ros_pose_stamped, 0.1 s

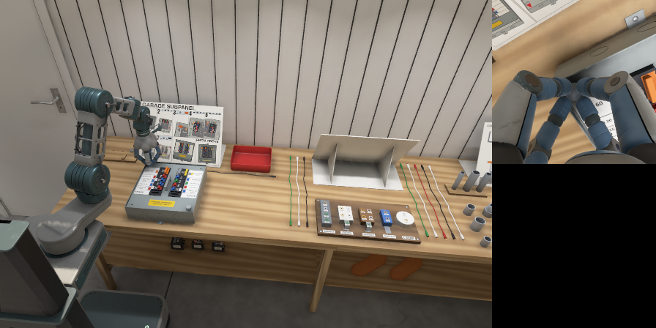R 568 -142 892, 0 0 -100, -96 -29 0, 16, tips 0 -17 157, 17 0 158, 0 17 158, -18 0 158. Base. Camera -635 -696 1939, 76 6 -65, 9 -100 1
pose: {position: {x: 0.5682, y: -0.1416, z: 0.8925}, orientation: {x: -0.802, y: 0.598, z: 0.001, w: 0.002}}
gripper: {position: 0.0159}
thumb: {thumb_x: 0.0000, thumb_y: -0.0175, thumb_z: 0.1570}
index: {index_x: 0.0172, index_y: 0.0000, index_z: 0.1575}
middle: {middle_x: 0.0000, middle_y: 0.0174, middle_z: 0.1577}
ring: {ring_x: -0.0177, ring_y: 0.0000, ring_z: 0.1576}
base: {forward: 0.0000, left: 0.0000, turn_left: 0.000}

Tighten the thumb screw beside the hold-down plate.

pose: {position: {x: 0.5683, y: -0.1416, z: 0.8975}, orientation: {x: -0.834, y: 0.551, z: 0.001, w: 0.002}}
gripper: {position: 0.0107}
thumb: {thumb_x: 0.0000, thumb_y: -0.0154, thumb_z: 0.1565}
index: {index_x: 0.0132, index_y: 0.0000, index_z: 0.1555}
middle: {middle_x: 0.0000, middle_y: 0.0125, middle_z: 0.1557}
ring: {ring_x: -0.0120, ring_y: 0.0000, ring_z: 0.1550}
